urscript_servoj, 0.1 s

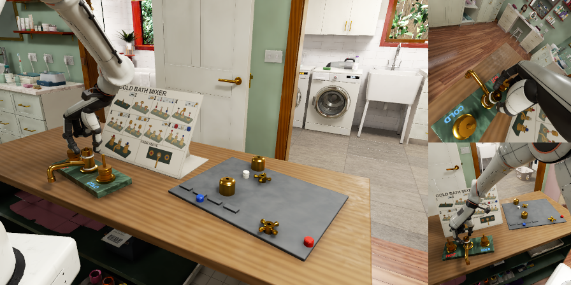R joints 3 30 100 32 61 -126, 626 106 105, 0 0 -100, 25 97 0, 14, tips 5 42 176, 38 92 177, 9 63 99, -14 59 88, -31 58 79. Torso joints 547. Base. Camera -191 -369 464, 93 6 -36, 8 -100 2
servoj([0.0504, 0.5294, 1.7447, 0.5523, 1.0647, -2.2019])
rq_move(228)
set_thumb([0.005, 0.042, 0.176])
set_index([0.038, 0.092, 0.177])
set_middle([0.009, 0.063, 0.099])
set_ring([-0.014, 0.059, 0.088])
set_little([-0.031, 0.058, 0.079])
set_torso([0.547])
set_base([0.000, 0.000, 0.0000])

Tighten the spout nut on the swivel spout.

rq_move(255)
set_thumb([0.001, 0.053, 0.176])
set_index([0.041, 0.082, 0.176])
set_ring([-0.014, 0.060, 0.088])
set_little([-0.030, 0.058, 0.079])
